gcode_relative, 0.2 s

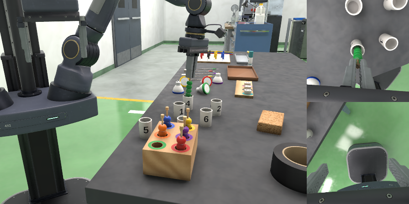R 439 78 237, 0 0 -100, 0 -100 0, 110. L 362 503 127, 0 -10 -100, 37 -93 9, 7. Camera 1066 16 324, -85 42 -33, 44 90 -1

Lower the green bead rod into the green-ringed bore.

T2 G91 G1 X2.8 Y-6.8 Z38.3 A3.4 B-0.2 C0.0 S0.0
